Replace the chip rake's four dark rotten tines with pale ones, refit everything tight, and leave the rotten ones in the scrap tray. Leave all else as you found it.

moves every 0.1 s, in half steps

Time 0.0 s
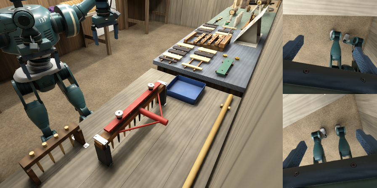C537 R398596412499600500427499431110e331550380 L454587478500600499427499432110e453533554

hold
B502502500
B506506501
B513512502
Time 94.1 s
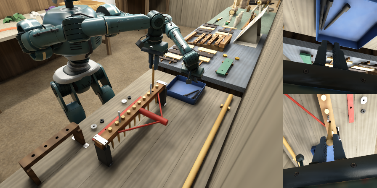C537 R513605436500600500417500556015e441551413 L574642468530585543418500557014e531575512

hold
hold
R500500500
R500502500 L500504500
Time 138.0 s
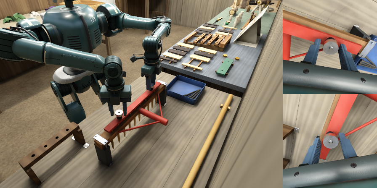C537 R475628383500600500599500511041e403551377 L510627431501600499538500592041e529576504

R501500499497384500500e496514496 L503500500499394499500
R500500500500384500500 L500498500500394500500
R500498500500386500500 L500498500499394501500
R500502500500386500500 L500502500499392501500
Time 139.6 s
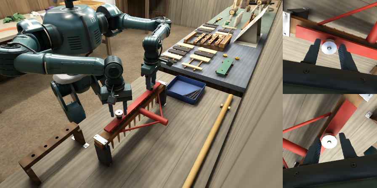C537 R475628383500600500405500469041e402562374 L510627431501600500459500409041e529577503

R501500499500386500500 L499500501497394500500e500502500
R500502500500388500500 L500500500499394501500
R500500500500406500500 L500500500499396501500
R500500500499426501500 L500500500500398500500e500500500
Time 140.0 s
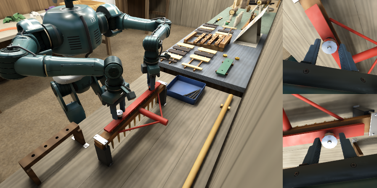C537 R475628383500600500455500411041e401564374 L510627431500600500535500406041e529578504

R500500500499458501500 L500500500499410499500
R501500501500490500460 L500498500499436499460
R501500501500526500500 L500500500500488500500
R500500500500556500500e503488503 L500500500500542500500
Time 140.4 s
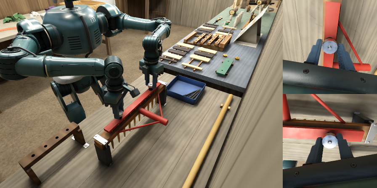C537 R475628383500600500465500406030e402564374 L510626431500600500571500429031e529578504

R500500500501584499500 L500502500500584500500e500496500
R500500500501604499500 L500502500501604501500
R500500500501614499500 L500502500503612500500
R500500500501616499500 L500502500503614500500
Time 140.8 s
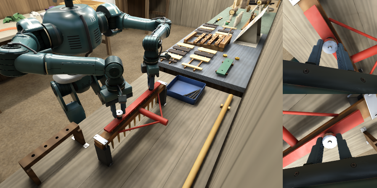C537 R475628383499600500413499451029e402561374 L510626431500600499509499400031e529578504

R500500500501614499500 L501502499503616500500e501492501
R500500500501614499500e499496501 L501502499503614500500
R500500500501614499500 L501502499503612500500
R500500500501614499500 L501502499503614500500
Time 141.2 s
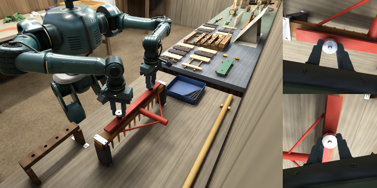C537 R476628383499600500406499533029e403560375 L510626431500600499432500427031e529576504

R499500499500614497500e496488501 L500502497501614499500
R499500499500614497500 L500502497501616499500
R499500499500612497500 L500502497501614499500
R500500500500614497500e497484503 L500502497501614499500
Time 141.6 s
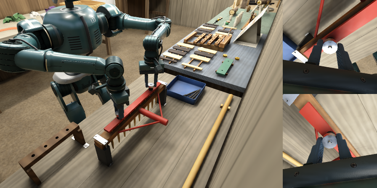C537 R476628383499600500460500592029e403558375 L510626431500600499400500502031e529577504

R499500501501614499500 L500502497501614499500
R499500501501614499500 L500502497501614499500e499494496
R499500501501612499500 L497502497501612499500
R499500501501614499500 L497502497501614499500
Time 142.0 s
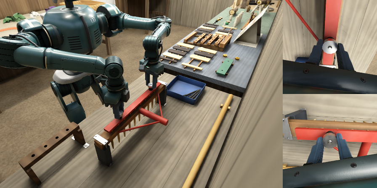C537 R476628383500600500542500591029e403555376 L511627431500600500434500575031e529576504

R499500501501614499500e502482506 L497502497500614500500
R499500501501616499500 L497502497500616500500
R499500501501614499500 L499502499501616501500e500496500
R499500501501614499500 L499502499503616500500
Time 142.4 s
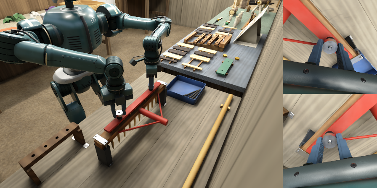C537 R476628383499600500595501530029e404552377 L511627431501600499511501599031e529576504

R499500501500614497500 L497502500503614500500
R500500503500612497500 L497502500503612500500
R500500503500614497500e504480510 L497502500503614500500e499496499
R501500501500610497500 L497502500503612500500
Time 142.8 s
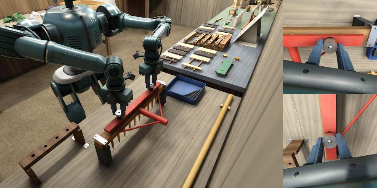C537 R475628383499600499586501449029e405549379 L511627431500600499581500559030e529576504

R501500501500596497500 L497502500503596500500
R501500501500574497500 L497502500503574500500
R501500501500542497500 L500502500501544499500
R501500501500516497500
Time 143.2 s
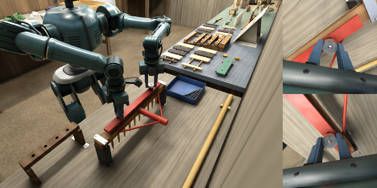C537 R475628383499600500548500412029e406546380 L510627431500600499600500508030e529576504

hold
hold
R501500501500472497512 L500502500500472500510
R501500501499444499500 L500502500500440500500e500494497
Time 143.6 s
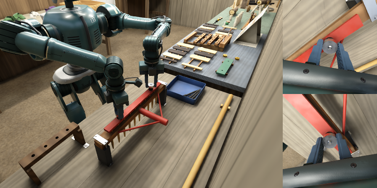C537 R475628383499600500552500415032e405547380 L510627431500600499599500513031e529576504

R500500500499420499500e495508494 L500500500499414499500
R499500499500404500500 L500498500499396499500
R499500499500396500500 L500498500499388499500
R500502500500394500500 L500502500500386500500
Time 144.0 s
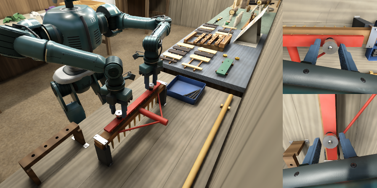C537 R475628383500600500594500465041e404549379 L510627431501600499566500575040e529575504

R500500500500394500500 L500500500499386501500
R500500497499394499500 L500500500497386500500
R501500499497394500500 L500500500499386499500e500498500
R500502500499396501500 L500500500500388500500
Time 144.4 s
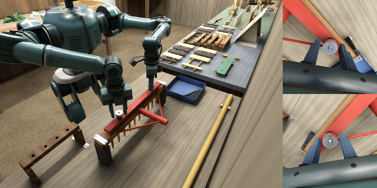C537 R475628383500600500591500541041e403553377 L510627431501600499489501599040e529576504

R500500500499394501500 L500500500499386501500
R500500500500396500500 L500500500497386500500e500502500
R500500500500396500500 L500500500499386499500
R497500500500394500500 L500500500500386500500
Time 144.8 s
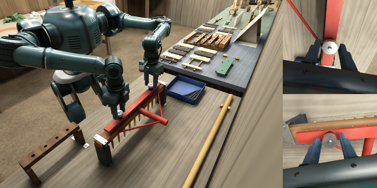C537 R475628383500600500536500593041e403556376 L510627431501600499418501558040e529577504

R500502500500394500500e499508499 L500500500499388501500e499498499
R500500500499394501500 L500500500497386500500
R500500500499394501500 L500500500499384499500
R500500500500394500500 L500500500500386500500
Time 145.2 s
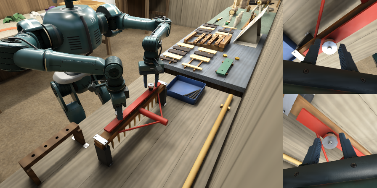C537 R475628383500600500461500592041e402558375 L510627431501600500402501479040e529577504

R500500500500394500500 L500500500499386501500e500500500
R500500500500392500500 L500500500497386500500
R500500500500394500500 L500500500499386499500
R499502499500394500500 L500502500500386500500e500500500
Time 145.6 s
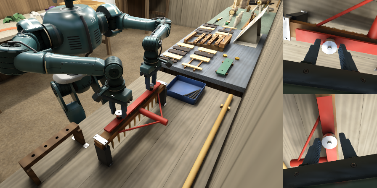C537 R475628383500600501407500538041e402561374 L510627431501600500450500413040e529577504

R499500499499394501500 L500500500499386501500
R499500501499396501500e500502500 L500498500497388500500
R501500501500394500500 L500500500499386499500
R500500500500394500500 L500500500499390499500
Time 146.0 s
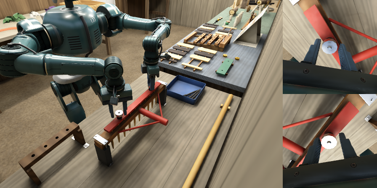C537 R475628383500600500408500462041e402562374 L510627431501600500531500405040e529578504

R499500499500396500500 L500500500497406500500e500502500
R500500500500398500500 L500500500497426500500
R500500500500410500500 L500500500500456500500
R500502500499434501460 L500500500500488500460
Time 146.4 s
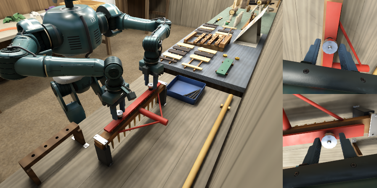C537 R475628383500600500456500410041e401564374 L510627431501600500576499435040e529578504

R500500500500488500500 L500500500500526500500
R501500501500542500500e503490503 L500500500500558500500
R500500497500584500500 L500500500501584501500e501490501
R500500497500606500500 L500500500503604500500
